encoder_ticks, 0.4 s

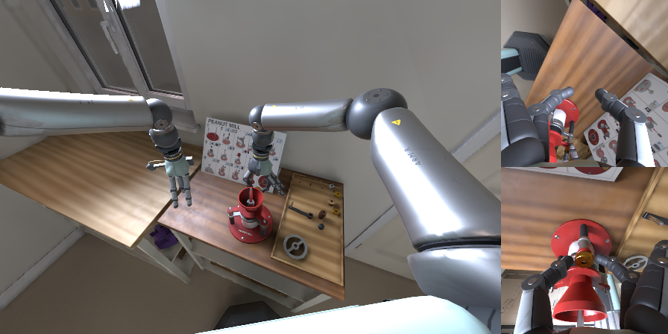R joints 100 15 -118 75 -71 29 -102, 559 -95 138, -23 8 -97, -31 -95 -1, 34, tips 0 -27 145, 23 102 130, 0 25 147, -23 102 130. L joints 114 26 -127 92 -63 20 -24, 582 187 184, 1 0 -100, 100 3 1, 32, tips 0 26 145, 23 -102 129, 0 -24 147, -23 -102 129. Torso joints 831. Base. Camera 138 -10 699, 70 -9 -71, -13 -99 0
3190,2220,710,2902,1244,2383,884,34,0,-27,145,23,102,130,0,25,147,-23,102,130,3345,2348,604,3096,1330,2274,1771,32,0,26,145,23,-102,129,0,-24,147,-23,-102,129,831,0,0,2048

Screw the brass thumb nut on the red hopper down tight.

3212,2161,650,2869,1242,2424,704,36,0,-27,145,23,104,128,0,26,147,-23,102,130,3345,2348,604,3095,1330,2275,1770,33,0,26,145,23,-102,129,0,-25,147,-23,-103,129,831,0,0,2048
